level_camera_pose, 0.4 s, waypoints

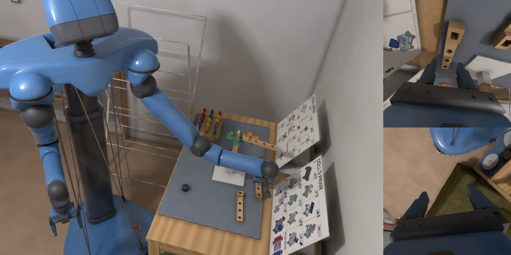R -452 1270 829, 6 99 -12, 90 0 43, 94. L 416 1163 1061, 8 86 50, -99 0 14, 48. Base. Camera 2004, 4 63 78, 100 -7 0
R387818457506599488590500543094 L604791515508586550401500514048 B500500500

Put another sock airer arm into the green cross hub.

L604799515507587550401500514048
